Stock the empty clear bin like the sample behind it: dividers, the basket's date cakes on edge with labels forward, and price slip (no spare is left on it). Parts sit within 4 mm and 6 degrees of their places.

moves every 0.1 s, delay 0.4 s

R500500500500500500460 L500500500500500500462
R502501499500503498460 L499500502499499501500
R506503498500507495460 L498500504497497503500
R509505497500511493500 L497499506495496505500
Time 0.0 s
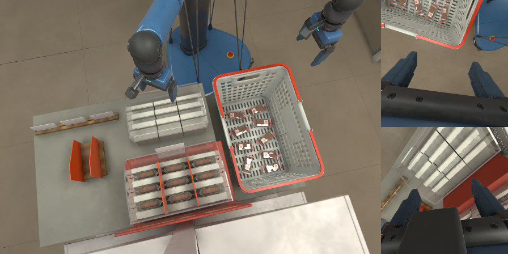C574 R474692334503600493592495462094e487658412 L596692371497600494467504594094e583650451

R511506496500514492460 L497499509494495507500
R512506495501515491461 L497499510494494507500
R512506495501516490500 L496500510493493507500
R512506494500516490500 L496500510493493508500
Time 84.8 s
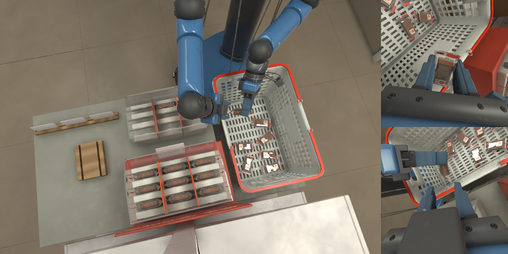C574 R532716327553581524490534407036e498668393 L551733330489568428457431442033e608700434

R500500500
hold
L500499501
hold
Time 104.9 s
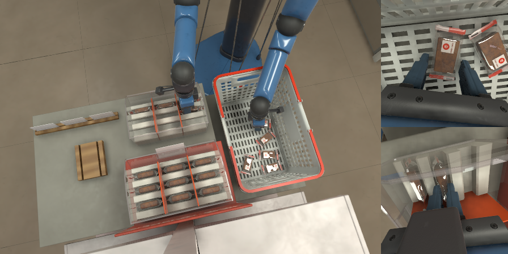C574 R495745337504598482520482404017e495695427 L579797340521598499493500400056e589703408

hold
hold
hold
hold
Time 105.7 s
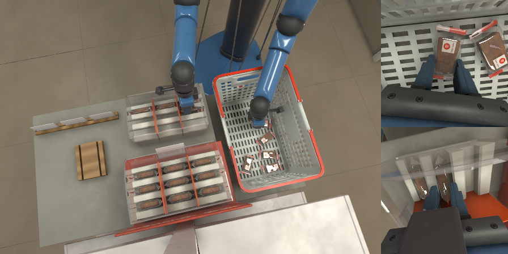C574 R495744337504598482520482404024e495695427 L579797340521598499494500400035e589703408

R501470506500503497500 L491463497499492507500
R505472505499507494500 L488466497499488509500
R509479503499512490513 L485472495498487510500
R511484502499514488500 L484476494498487511500
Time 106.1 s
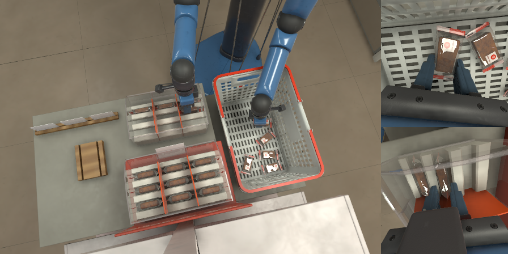C574 R495740338504598482520482404024e495695427 L578790339520598499495500400035e590703410

R511487501499513488500 L485476494498486511500
R511489501499513488500 L485476494498486511500
R511490501500513487500 L485476494498487511500
R511490500500513487500 L485476494498487511500
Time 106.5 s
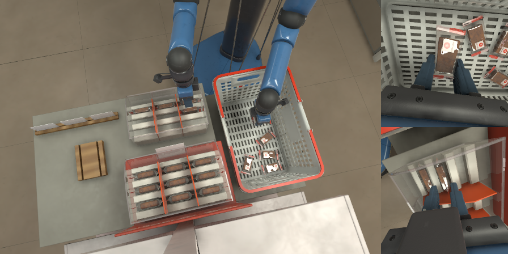C574 R498729340513597479505479402024e495695428 L573776338506600498513497401035e591703414

R511490500500513487500 L484477494498487510500
R512490500500512487500 L484477493498487510500
R511490499500512487500 L485476493498487511500
R511490499500512487500 L486475493498487511500
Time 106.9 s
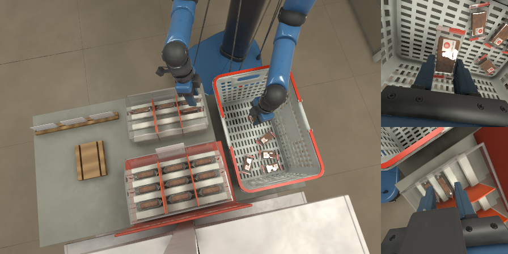C574 R503724340528592474478480405037e493696430 L565764334488599493536498407035e592703416

R511491499501512487500 L485475493498487511500
R510491499501512486500 L485476493498487511500
R510491499501512486500 L485476492498487511500
R510492499501511486500 L485475492498487511500
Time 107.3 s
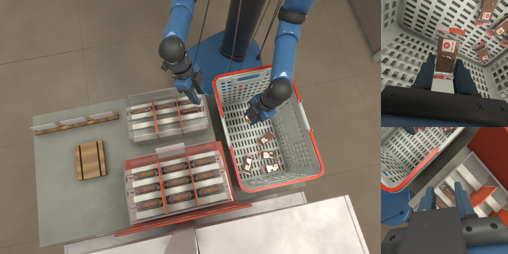C574 R508719340540586468457487411037e493697433 L558753331475596486554502416035e592703417

R509491498501511486500 L485475492498487512500
R508491498501511485500 L486475492498487512500
R508492499501510485500 L486475492499488511500
R508492499501510485500 L486475492499488511500
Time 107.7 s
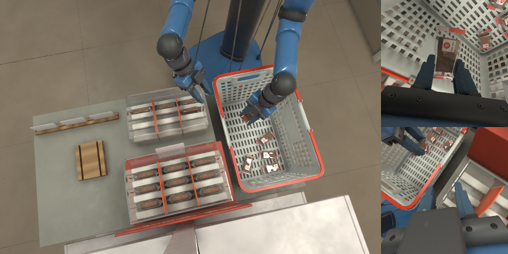C574 R512716340550578462441498419037e493698435 L552743328464591478568509427035e592703417

R508492498502510485500 L486474492498487512500
R507492497502510485500 L486474492498487512500
R507493496502509485500 L487475492498488511500
R509497493502508486500 L488477493498488510500
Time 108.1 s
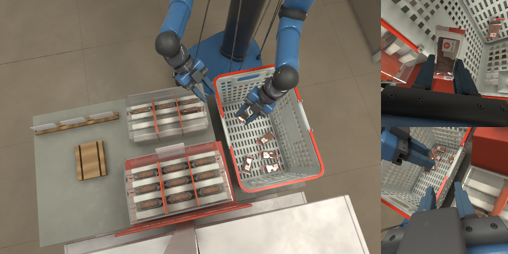C574 R516712339559566455430514430037e493700439 L546732324454583468578520441035e593703418

R512501490501507489500 L489479493498489510500
R515507488501504494500 L491482494499491508500
R516510487500502498500 L494486496499494506500
R510507491 L497493497499497504500
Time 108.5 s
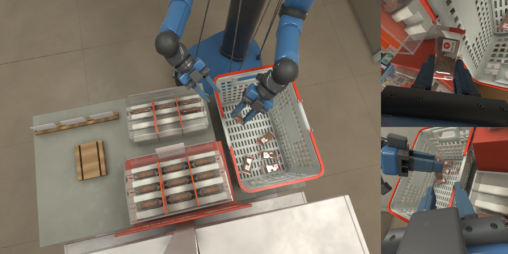C574 R520709337567552447426536443037e493701444 L539720320448572454584534458035e593703419

R504502497500500500500 L499498499
R500500500
hold
hold
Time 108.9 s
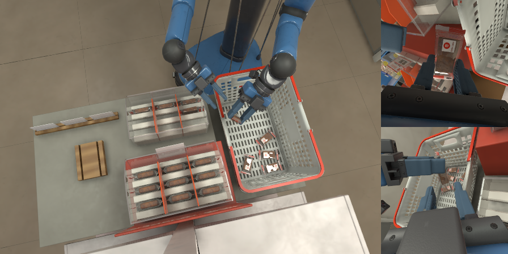C574 R526712332567549444426540446037e494700443 L537714318447567448585541466035e593703419

hold
hold
R499499500
hold
hold
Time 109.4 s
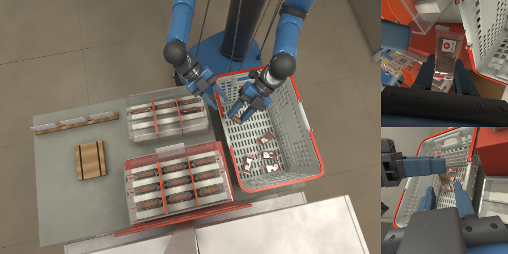C574 R526713332567549445426540446037e494700442 L537714318446566448584541466035e593703419

R500500501
hold
hold
hold
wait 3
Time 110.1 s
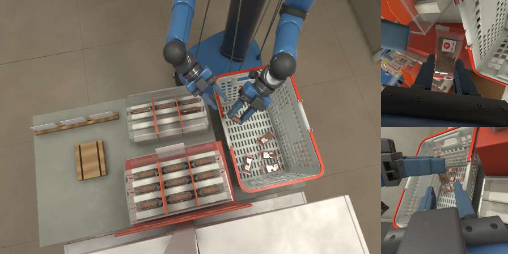C574 R526712332567549445426540446037e494700442 L537714318446566448584541466035e593703419

R501501499
R505505494497499501500
R510510489495498502500
R513511488496498501500
R512509489497498501500
R510507491
R508506494
R505503497
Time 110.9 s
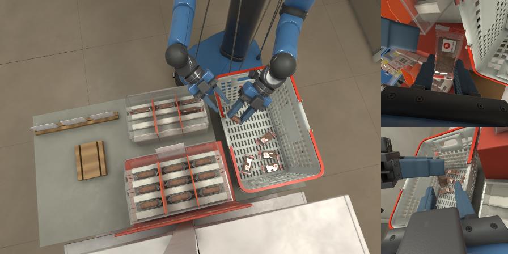C574 R529716329568548444427537443037e495700440 L537714318446566448584541466035e593703419

hold
hold
R500499500500500500476
hold
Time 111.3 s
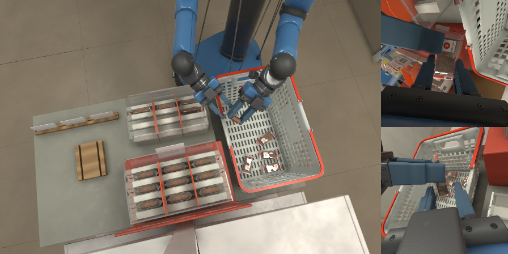C574 R533719325568547444427535441037e496699438 L537714318446566448584541466035e593703419

R500500500
hold
hold
hold
hold
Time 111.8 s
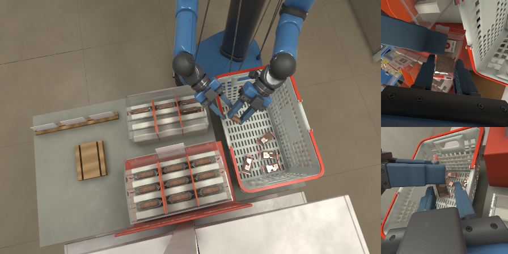C574 R533719325568547444427535441037e496699438 L537714318446566448584541466035e593703419

hold
L500499500500500500521
hold
hold
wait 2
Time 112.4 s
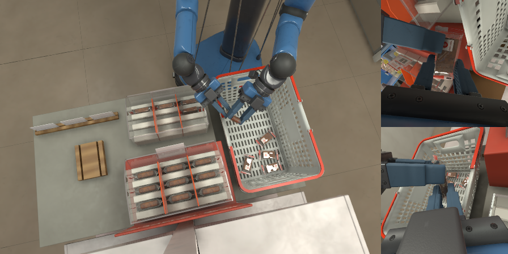C574 R533719325568547444427535441013e496699438 L536714318446566448584541466035e593703419

hold
L501499501
L508490508
R499499501 L517480516500499500500
R495497502499498503500 L518486513502494500500
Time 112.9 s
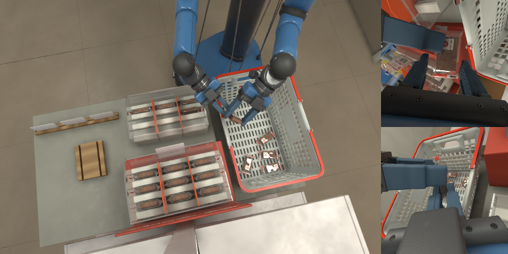C574 R533719325568547444427535441013e496699438 L536714318446566448584541466056e593703419

R490496503499495506500 L514499505504488501500
R484494504499492509500 L510509498505484501500
R480493506499491512500 L509514495506483501500
R478491508499490513500 L509515495506482502500
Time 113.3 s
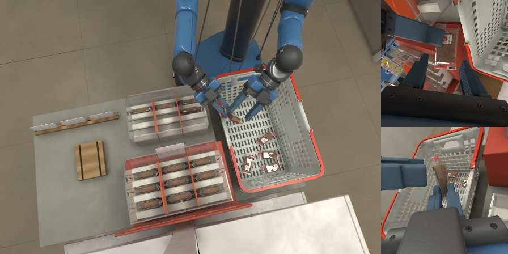C574 R532718325568548444427533440013e495699437 L542709323448567446586542470056e594703423

R477489509499489512500 L509514495505482502500
R476489510499489512500 L510514496505483502500
R475490510499490513500 L510514495506483502500
R475492509500490513500 L509515495506483503500
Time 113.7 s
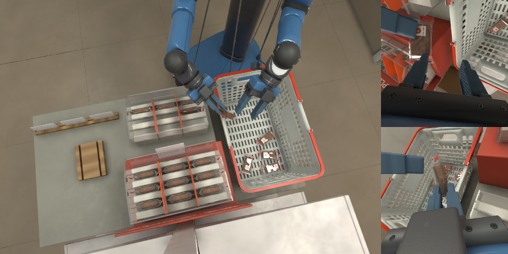C574 R524715328566558452432520430013e493698434 L547714321461571441589546496056e596703425

R476494508500489512500 L509515495506483503500
R476495508500489512500 L510515495507483502500
R477496507500490512500 L511515495507483502500
R479497506499490512500 L511515496507483502500
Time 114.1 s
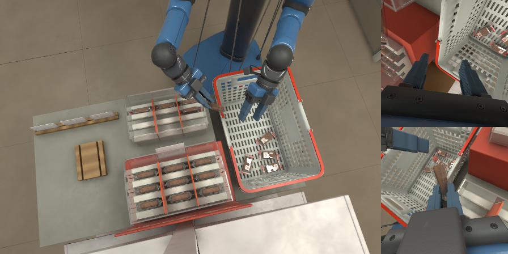C574 R513711332561570462441507419013e490696429 L551720319474574438585548523056e596703425

R481499505499489513500 L510516496507483502500
R481501503500490513500 L510516496507483502500
R482503502500490513500 L511515496507483501500
R482504500499490513500 L511515497507483501500
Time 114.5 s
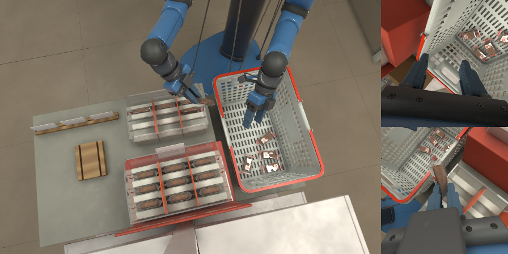C574 R503709335553580470455496411013e488693425 L555727317488580442573547549056e595703421

R483506499498490512500 L511515497507483501500
R483507499499489512500 L511516498507483501500
R482507498499489513500 L510515498506483501500
R481507496499490513500 L510515499506483502500
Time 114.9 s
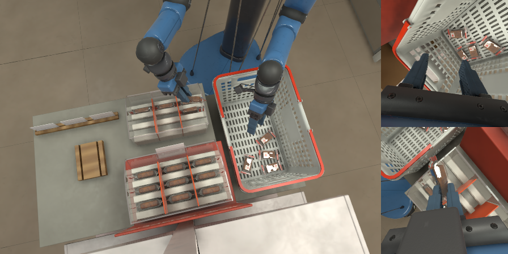C574 R495710336542588476469489406013e487692422 L560734316499585448558543569056e593703417

R481508495499490512500 L510516498507483502500
R480508495499489512500 L511516499507483501500
R479508495499489512500 L510516499506482501500
R479507496499490511500 L509516499506482501500
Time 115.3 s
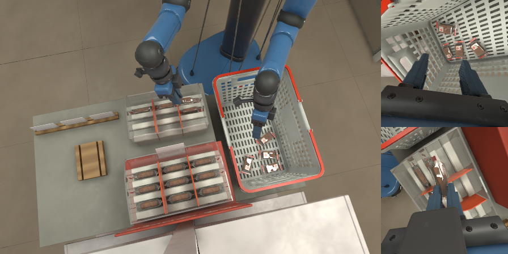C574 R486714335526594480490482402013e486690418 L565741315510591459534536587056e590703411

R481506498500491510500 L509516499506483501500
R484503499500492509500 L509516499505483501500
R488501499500494507500 L509516500505483501500
R494500500500497504500 L509516500506483502500
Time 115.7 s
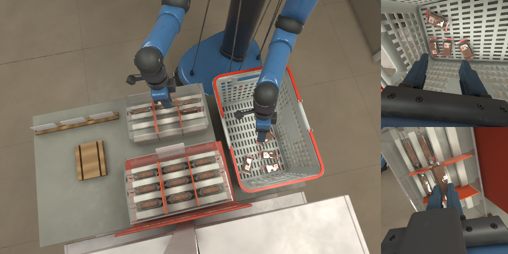C574 R478717332514597482508480402013e486689417 L569748314517594471511528595056e588703406

L508516500506482502500
L507516500505482501500
R500500500 L508516500505483501500
L508517501506483502500
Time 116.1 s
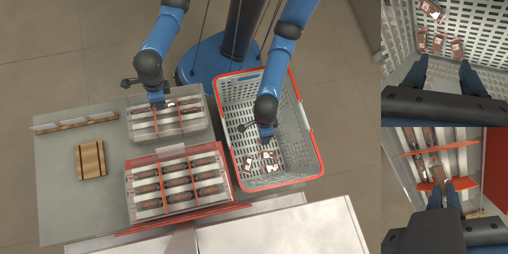C574 R472719332504598483520482404013e486688416 L573756314521596484485519597056e586702400

L507517501506483502500
L507518502506484502500
L506520502506485502500
L506522502504490502500
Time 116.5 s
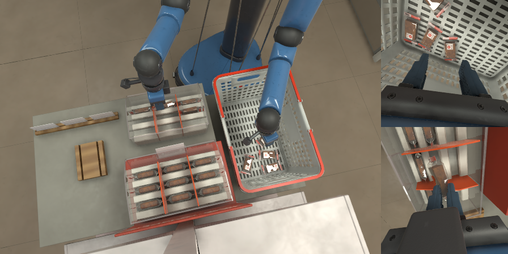C574 R472719332504598483521482404013e486688416 L577764314521598500455509589056e585700391

L505524503502495501500
L503517503
hold
hold
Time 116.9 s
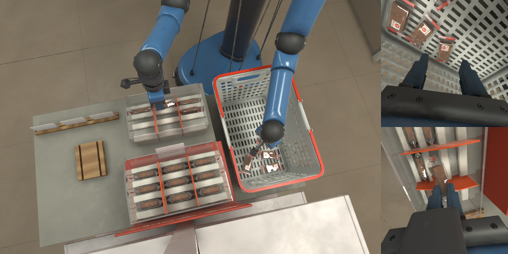C574 R472719332504598483521482404013e486688416 L579772315517598512438501578056e585698385

hold
hold
hold
hold
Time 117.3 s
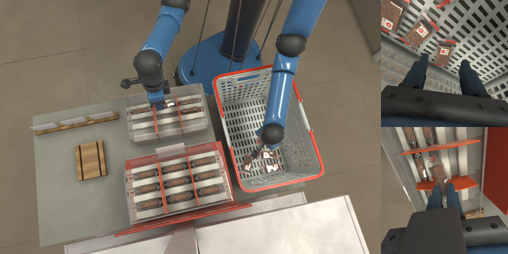C574 R472719332504598483521482404013e486688416 L580778315516598514436500577056e585697383

hold
hold
hold
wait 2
R500513500499500500500 L502512502
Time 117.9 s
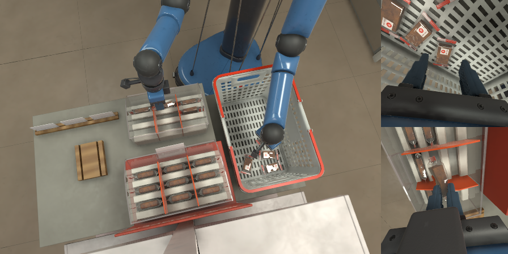C574 R472719332504598483521482404013e486688416 L580778315516598513436500577056e585697383

R500528499 L504524504500501500500
R501536500 L505529504
R501536500 L505528503499501500500
R500531500 L505524504499502500500
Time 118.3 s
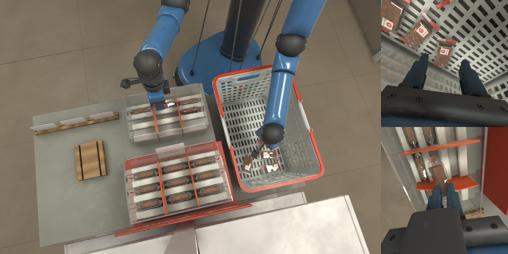C574 R472721332504598482521481404013e486688416 L581780316516598513436500577056e585697382

R500524500 L504519503
R500519501 L502515502
R500514502 L502511502
R500510501 L501506501
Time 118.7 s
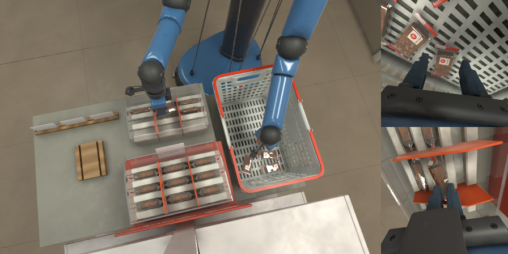C574 R472735331504598482521482404013e486690419 L582791317517598513437500578056e585696380

R500508501 L500501500
R500505501
hold
hold
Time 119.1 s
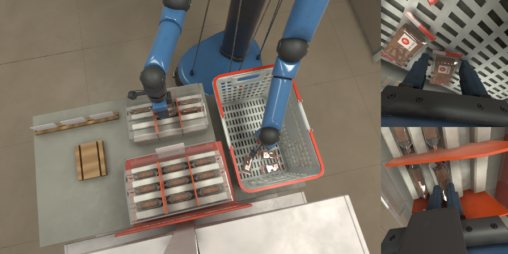C574 R472743332504598482521481404013e487691420 L584797318517598513438500579056e585695376

R500499500500500500510 L500500500500500500478
hold
hold
hold
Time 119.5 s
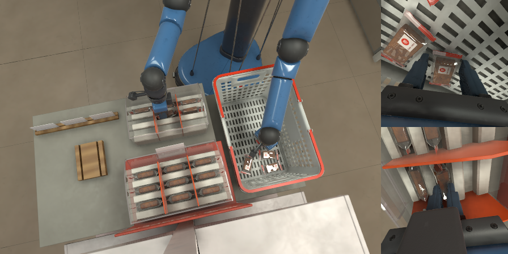C574 R472744332504598482521481404013e487691421 L584797318517598512438501579056e585695376

hold
hold
hold
hold
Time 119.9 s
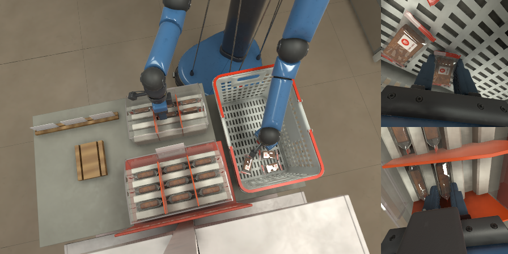C574 R472744332504598482521481404023e487691421 L584797318517598512438501579035e585695376

hold
hold
R500496501 L500485500
R500492502 L499471501500501500500
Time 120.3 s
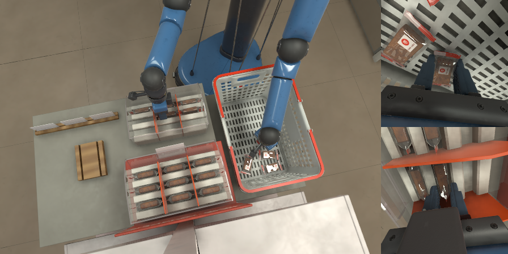C574 R472744332504598482521481404023e487691421 L584797318517598512438501579035e585695376

R499488503 L493467505495506499500
R500485504 L486467509491511498500
R502480503501501499500 L486464511488513497500
R505476502501502498513 L489461509486512496500
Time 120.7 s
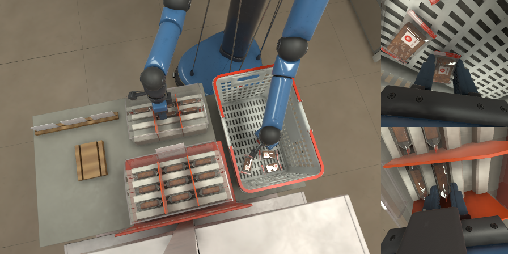C574 R472743332504598482521481404023e487691421 L583791318517598512439501579035e586697381

R513475499503503495500 L492461505485509495500
R522477497505504493500 L495462497485507494500
R526481494506505492500 L496467487485506492500
R527485493506506491500 L494473479485505490500
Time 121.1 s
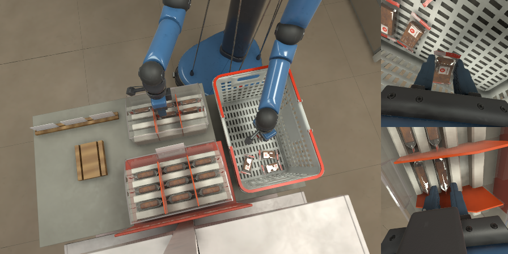C574 R473734333505598482519482404023e487691420 L578775322521597492454518587035e588702402

R528489493507506491500 L489479475486505489500
R529491494507505492500 L484482476488507488500
R529492494507505492500 L479482485491509488500
R531493494507506492500 L476479496493511488500
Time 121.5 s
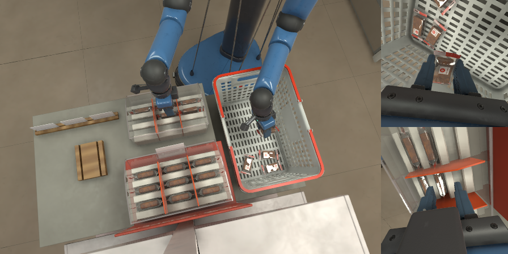C574 R483726331516598490509488401036e487687414 L576761318531590468465542584035e589703409

R533492494506506492500 L477477509494513489500
R535491495506506492500 L479475519495515490500
R534489496506506492500 L482472525495515491500
R534488496506505492500 L486471527494515492500
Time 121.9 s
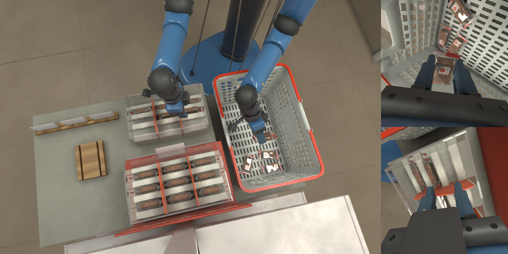C574 R497722328527596499500499400036e490682407 L567752311541577451486559580035e586703406

R533487496506505493500 L489472526494515492500
R533486497507505493500 L491473524494515492500
R532484498507505493500 L491478518493514492500
R532484499507505493500 L490483511492514492500
